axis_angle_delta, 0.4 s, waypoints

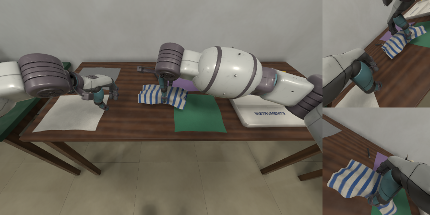R 704 -23 909, 0 1 -100, 99 -17 0, 80, tips 21 5 153, 30 107 154, 6 106 154. L 609 226 933, 9 0 -100, -95 31 -8, 40, tips 21 -28 153, 30 -88 155, 6 -88 155. Base. Head 0 49. Camera 233 0 1322, 66 0 -75, 0 -100 0

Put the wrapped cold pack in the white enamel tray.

right position: 0.0 -0.1 0.1; rotation: 0.89 -0.45 0.03 0.1; gripper: 6.6; thumb: 0.1 2.0 0.0; index: 0.0 -1.2 -0.1; middle: 0.0 -0.8 -0.1
left position: 0.0 0.1 0.0; rotation: 0.02 -0.91 0.41 0.6; thumb: 0.0 -0.1 0.0; index: 0.0 0.0 0.0; middle: -0.1 0.0 0.0
base: 0.1 -0.8 0.0
head: 0.1 -0.1
